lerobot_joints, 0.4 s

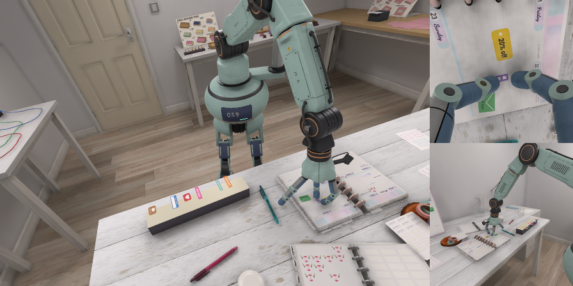R joints -23 50 91 -10 22 47, 528 232 783, 18 6 -98, 95 -27 16, 81, tips 0 -11 147, 18 10 147, -98 56 127. Torso joints 280. Base. Camera 942 23 1353, -78 -14 -62, -6 99 -14
{"j1.pos": -22.9, "j2.pos": 49.7, "j3.pos": 90.5, "j4.pos": -10.1, "j5.pos": 22.3, "j6.pos": 47.1, "grip.pos": 57, "thumb_x.pos": 0.0, "thumb_y.pos": -11.1, "thumb_z.pos": 146.5, "index_x.pos": 18.1, "index_y.pos": 10.2, "index_z.pos": 146.8, "middle_x.pos": -98.0, "middle_y.pos": 56.4, "middle_z.pos": 126.6, "t1.pos": 280.1, "forward.pos": 0.0, "left.pos": 0.0, "turn_left.pos": 0.0}

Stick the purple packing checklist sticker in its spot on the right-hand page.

{"j1.pos": -22.4, "j2.pos": 45.0, "j3.pos": 94.6, "j4.pos": -11.9, "j5.pos": 21.6, "j6.pos": 47.3, "grip.pos": 63, "thumb_x.pos": 0.0, "thumb_y.pos": -22.8, "thumb_z.pos": 150.1, "index_x.pos": 18.4, "index_y.pos": 10.4, "index_z.pos": 146.5, "middle_x.pos": -97.3, "middle_y.pos": 56.1, "middle_z.pos": 127.1, "t1.pos": 279.9, "forward.pos": -0.1, "left.pos": 0.2, "turn_left.pos": 0.0}
